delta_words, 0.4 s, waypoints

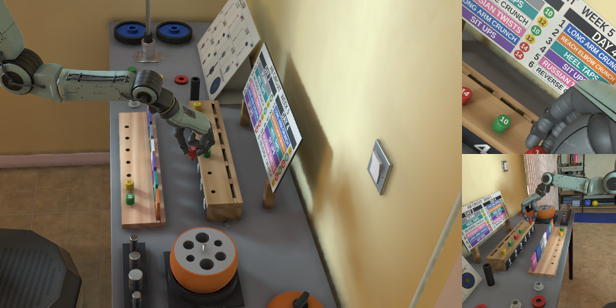R -16 1109 1363, 3 100 1, 99 -3 16, 15, tips 19 37 149, 30 71 150, 8 73 149, -14 52 68. Base. Camera 1254, 5 63 77, 100 -8 0

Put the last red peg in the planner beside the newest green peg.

R right 52 down 12 near 17 tipaway 0 close 14t502517495i498491497m500492497r500499500 B500500500
